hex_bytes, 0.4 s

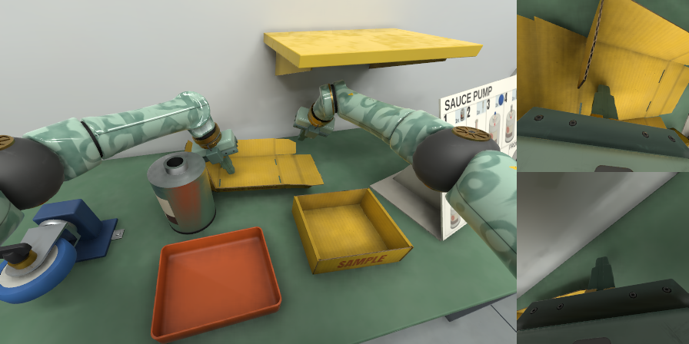R 150 377 612, -18 84 51, 96 27 -11, 0. L -83 397 462, 32 94 14, 94 -33 5, 0. Base. Camera 412, 0 66 75, 100 0 0

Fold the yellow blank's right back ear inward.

7D075B806800800800FFF800800800800800800FF9800800800
